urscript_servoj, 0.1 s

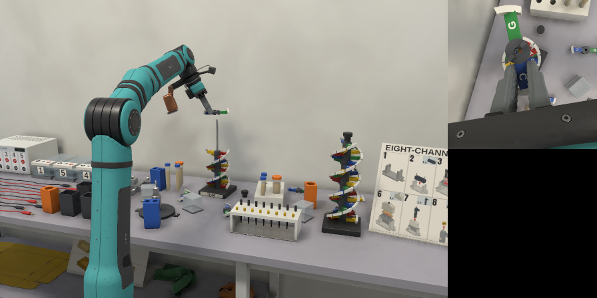R joints -23 5 75 -25 87 -116, 726 173 346, 34 -32 -88, -68 -73 0, 13. Base. Camera -493 -777 590, 78 57 -25, 58 -81 -1
servoj([-0.3937, 0.0931, 1.3047, -0.4417, 1.5261, -2.0270])
rq_move(225)
set_base([0.000, 0.000, 0.0000])

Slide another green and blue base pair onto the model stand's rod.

servoj([-0.3986, 0.1265, 1.2880, -0.4412, 1.5273, -2.0015])
rq_move(254)
set_base([0.000, 0.000, 0.0001])
